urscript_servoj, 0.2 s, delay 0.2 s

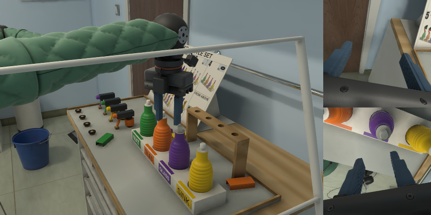R joints 108 47 -100 90 -78 93 -8, 849 -305 196, 0 -1 -100, 77 -64 0, 42. L joints 90 95 -92 137 27 -52 -107, 650 503 151, 91 11 -41, 12 -99 0, 78. Torso joints 570. Base. Camera 751 -969 498, 11 92 -38, 99 -12 0
servoj([1.8864, 0.8227, -1.7494, 1.5756, -1.3650, 1.6241, -0.1424]) # right
rq_move(157) # right
servoj([1.5665, 1.6635, -1.6138, 2.3942, 0.4691, -0.9057, -1.8719]) # left
rq_move(74) # left
set_torso([0.570])
set_base([0.000, 0.000, 0.0000])

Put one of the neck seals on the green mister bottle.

servoj([1.8426, 0.8118, -1.7043, 1.7571, -1.3789, 1.5967, -0.5555]) # right
servoj([1.5659, 1.6630, -1.6145, 2.3942, 0.4676, -0.9060, -1.8709]) # left
set_base([0.000, 0.000, -0.0001])
